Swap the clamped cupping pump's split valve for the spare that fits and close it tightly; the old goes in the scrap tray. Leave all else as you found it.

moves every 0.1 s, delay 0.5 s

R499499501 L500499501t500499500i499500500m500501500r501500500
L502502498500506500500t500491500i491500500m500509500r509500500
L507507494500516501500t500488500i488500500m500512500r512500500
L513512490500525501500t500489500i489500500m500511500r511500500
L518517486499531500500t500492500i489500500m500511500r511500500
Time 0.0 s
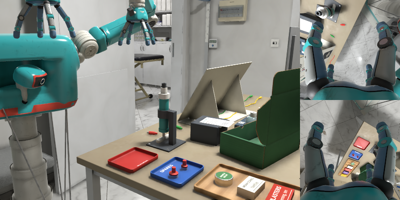C514 R431503441500600501584499555126t500427623i572500623m500572623r428500623e360464437 L488511519501600500416501445126t500573623i573500623m500427623r427500623e495484586

L520520484499533500500t500494500i489500500m500511500r511500500
R500498500 L520521483500534500500t500495500i489500500m500511500r511500500
L520521483500534499500t500495500i489500500m500511500r511500500
L520520484499534499500t500494500i489500500m500511500r511500500
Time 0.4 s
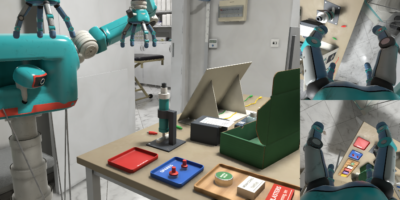C514 R430503441500600501584499555126t500427623i572500623m500572623r428500623e360464436 L492515515500600500404500471107t500560623i560500623m500440623r440500623e495484585

L520520484499535500500t500492500i489500500m500511500r511500500e503495486
L520520484499535500500t500491500i488500500m500512500r512500500
L518517485499534499500t500491500i495500500m500505500r505500500
L515514489500534499500t500492500i495500500m500505500r505500500
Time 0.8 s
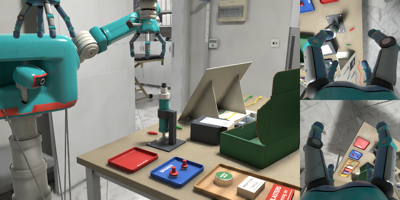C514 R431502441500600501584499555126t500427623i572500623m500572623r428500623e360464437 L500524508500600501401500515090t500554624i549500623m500451623r451500623e497483580

L510510492500531500500t500489500i496500500m500504500r504500500
L506506494500527500500t500490498i483500496m500517496r517500496
R499499501 L504503497500518500500t500497500i498500500m500502500r502500500
L501501500499508500500t500491498i490500497m500510497r510500497
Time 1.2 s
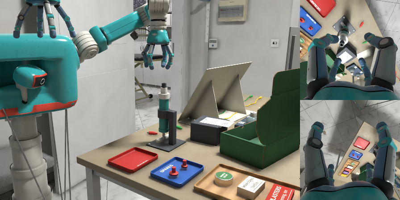C514 R431502441500600501584499555126t500427623i572500623m500572623r428500623e360464437 L509533501500600500422500563068t500544624i537500624m500463624r463500624e499482573

L500499501t500500501i506500501m500494501r494500501
hold
hold
Lt500501500
